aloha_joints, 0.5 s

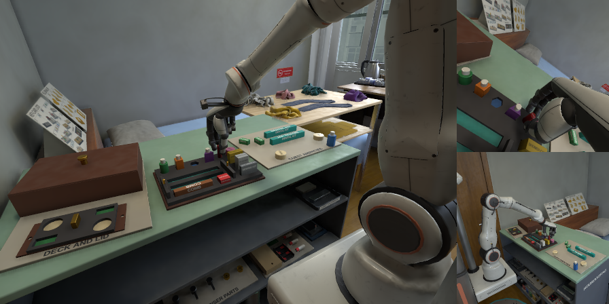R joints -6 7 117 -16 21 10, 642 75 60, 3 1 -100, 100 0 3, 20, tips 21 46 176, 34 88 178, 8 88 178, -14 59 89, -31 56 82. Torso joints 413. Base. Camera -72 372 419, 81 -38 -44, -44 -90 -5
[-0.112, 0.114, 2.040, -0.278, 0.370, 0.174, 0.15, 0.021, 0.046, 0.176, 0.034, 0.088, 0.178, 0.008, 0.088, 0.178, -0.014, 0.059, 0.089, -0.031, 0.056, 0.082, 0.413, 0.000, 0.000, 0.000]

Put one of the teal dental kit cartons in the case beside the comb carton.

[-0.010, 0.085, 1.972, -0.105, 0.474, -0.122, 0.17, 0.021, 0.043, 0.176, 0.034, 0.090, 0.178, 0.008, 0.090, 0.178, -0.014, 0.058, 0.093, -0.030, 0.056, 0.084, 0.413, 0.000, 0.000, 0.000]
